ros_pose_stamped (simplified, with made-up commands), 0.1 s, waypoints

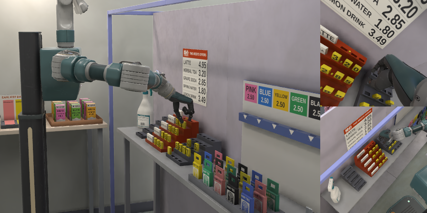R 561 -50 149, 18 4 -98, 97 18 18, 10, tips 15 29 125, 15 64 126, 7 43 73, -10 40 65, -21 39 59. Base. Camera 218 -1996 519, 12 98 -16, 99 -12 0
pose: {position: {x: 0.5613, y: -0.0499, z: 0.1492}, orientation: {x: 0.634, y: 0.768, z: 0.072, w: 0.058}}
gripper: {position: 0.0099}
thumb: {thumb_x: 0.0151, thumb_y: 0.0289, thumb_z: 0.1246}
index: {index_x: 0.0153, index_y: 0.0644, index_z: 0.1257}
middle: {middle_x: 0.0066, middle_y: 0.0432, middle_z: 0.0734}
ring: {ring_x: -0.0096, ring_y: 0.0404, ring_z: 0.0646}
little: {little_x: -0.0215, little_y: 0.0393, little_z: 0.0593}
base: {forward: 0.0000, left: 0.0000, turn_left: 0.000}

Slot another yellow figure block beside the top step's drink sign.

pose: {position: {x: 0.5587, y: -0.1229, z: 0.1215}, orientation: {x: 0.638, y: 0.765, z: 0.068, w: 0.051}}
gripper: {position: 0.0092}
thumb: {thumb_x: 0.0148, thumb_y: 0.0280, thumb_z: 0.1246}
index: {index_x: 0.0151, index_y: 0.0639, index_z: 0.1257}
middle: {middle_x: 0.0066, middle_y: 0.0433, middle_z: 0.0734}
ring: {ring_x: -0.0096, ring_y: 0.0405, ring_z: 0.0658}
little: {little_x: -0.0213, little_y: 0.0391, little_z: 0.0596}
base: {forward: 0.0000, left: -0.0003, turn_left: 0.000}
